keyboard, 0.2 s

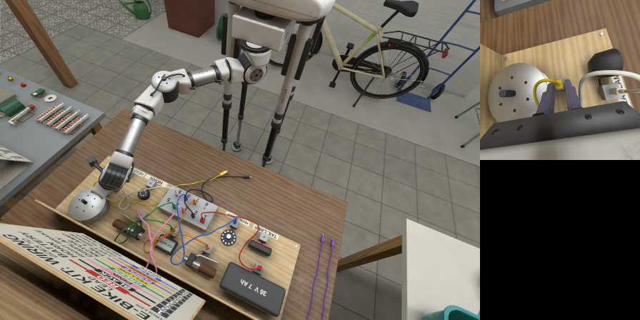R -453 801 390, -53 82 24, 41 0 91, 20. Base. Camera 1658, 7 83 56, 100 -9 0

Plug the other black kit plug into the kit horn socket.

> d7 r12 s3
